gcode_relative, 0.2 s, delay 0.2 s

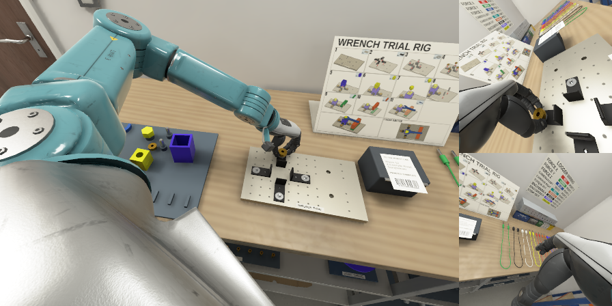R 537 -279 344, 1 1 -100, 100 0 1, 96, tips 15 -12 123, 21 106 124, 4 106 125. L 493 270 40, 4 -1 -100, -95 30 -4, 19, tips 15 -30 124, 24 -64 125, 6 -64 125. Base. Head 50 50. Camera 104 59 518, 42 49 -76, 76 -65 0

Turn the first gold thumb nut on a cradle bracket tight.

T2 G91 G1 X0.0 Y0.0 Z0.9 A0.0 B-0.1 C-7.6 S4.1
